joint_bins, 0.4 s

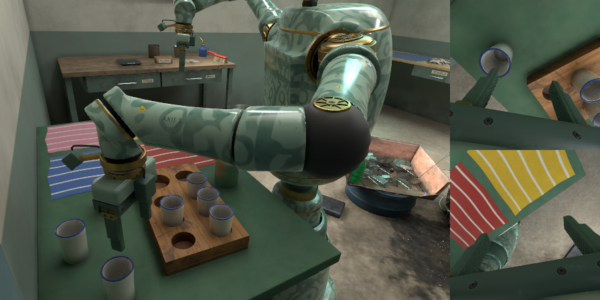R joints -8 122 11 117 -89 81 -173, 405 -388 1062, 5 0 -100, 0 -100 0, 110. L joints 82 65 -81 96 116 -103 38, 481 388 928, -1 -1 -100, -42 -91 2, 75. Torso joints 320. Base. Camera 383 805 1297, -13 -88 -45, -99 11 6

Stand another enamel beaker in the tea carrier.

128 128 128 128 128 128 128 255 124 124 134 92 128 130 94 181 128 128 128 128
